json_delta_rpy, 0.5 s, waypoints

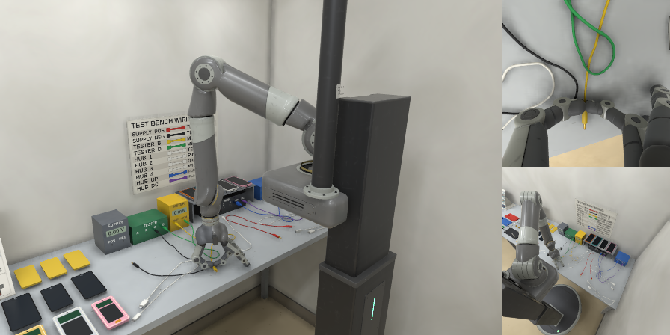R 347 201 4, -2 -4 -100, -41 -91 5, 0, tips 0 -13 158, 30 113 166, 0 7 160, -30 113 166. Base. Camera -559 854 721, 71 -64 -30, -67 -74 1

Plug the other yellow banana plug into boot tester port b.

{"arm": {"position": {"x": -0.9, "y": -0.3, "z": 12.1}, "rotation": {"roll": -0.1, "pitch": 0.1, "yaw": 0.0}, "thumb": {"thumb_x": 0.0, "thumb_y": 2.7, "thumb_z": -1.4}, "index": {"index_x": 0.0, "index_y": -5.7, "index_z": 3.4}, "middle": {"middle_x": 0.0, "middle_y": -4.7, "middle_z": -2.2}, "ring": {"ring_x": 0.0, "ring_y": -4.9, "ring_z": 2.4}}}
